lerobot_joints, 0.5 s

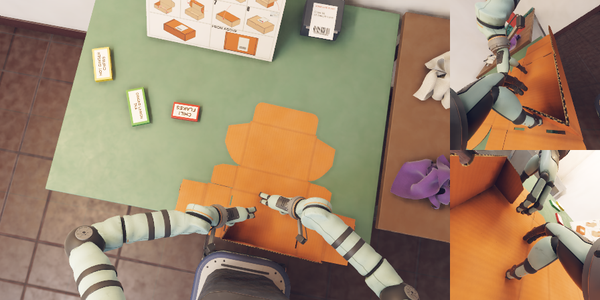R joints 39 29 -59 84 76 -54 -13, 417 -23 794, 0 1 -100, 27 96 1, 67, tips 12 -1 105, 17 77 106, 3 79 105. L joints 43 50 -77 107 58 -33 22, 357 72 825, -5 -13 -99, -49 87 -9, 57, tips 12 -4 105, 18 -74 106, 4 -73 105. Torso joints 326. Base. Camera 314 107 2160, 18 4 -98, 19 -98 0
{"right_j1.pos": 38.7, "right_j2.pos": 28.6, "right_j3.pos": -58.6, "right_j4.pos": 84.2, "right_j5.pos": 76.2, "right_j6.pos": -53.8, "right_j7.pos": -12.7, "right_grip.pos": 83, "right_thumb_x.pos": 12.1, "right_thumb_y.pos": -1.4, "right_thumb_z.pos": 104.9, "right_index_x.pos": 17.2, "right_index_y.pos": 77.0, "right_index_z.pos": 105.9, "right_middle_x.pos": 3.3, "right_middle_y.pos": 78.9, "right_middle_z.pos": 104.8, "left_j1.pos": 43.2, "left_j2.pos": 49.6, "left_j3.pos": -76.6, "left_j4.pos": 107.3, "left_j5.pos": 57.7, "left_j6.pos": -33.4, "left_j7.pos": 22.3, "left_grip.pos": 71, "left_thumb_x.pos": 12.0, "left_thumb_y.pos": -3.6, "left_thumb_z.pos": 104.6, "left_index_x.pos": 17.7, "left_index_y.pos": -73.8, "left_index_z.pos": 105.5, "left_middle_x.pos": 3.6, "left_middle_y.pos": -73.2, "left_middle_z.pos": 105.2, "t1.pos": 326.4, "forward.pos": 0.0, "left.pos": 0.0, "turn_left.pos": 0.0}

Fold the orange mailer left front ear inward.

{"right_j1.pos": 38.4, "right_j2.pos": 27.9, "right_j3.pos": -59.0, "right_j4.pos": 82.4, "right_j5.pos": 76.0, "right_j6.pos": -53.2, "right_j7.pos": -13.8, "right_grip.pos": 84, "right_thumb_x.pos": 13.1, "right_thumb_y.pos": -0.9, "right_thumb_z.pos": 104.9, "right_index_x.pos": 17.2, "right_index_y.pos": 79.1, "right_index_z.pos": 105.9, "right_middle_x.pos": 3.2, "right_middle_y.pos": 79.5, "right_middle_z.pos": 105.4, "left_j1.pos": 41.4, "left_j2.pos": 43.6, "left_j3.pos": -77.6, "left_j4.pos": 105.8, "left_j5.pos": 58.4, "left_j6.pos": -34.1, "left_j7.pos": 25.0, "left_grip.pos": 68, "left_thumb_x.pos": 12.6, "left_thumb_y.pos": -6.5, "left_thumb_z.pos": 103.7, "left_index_x.pos": 17.7, "left_index_y.pos": -73.9, "left_index_z.pos": 105.5, "left_middle_x.pos": 3.6, "left_middle_y.pos": -72.4, "left_middle_z.pos": 105.2, "t1.pos": 325.9, "forward.pos": 0.1, "left.pos": -0.1, "turn_left.pos": 0.0}
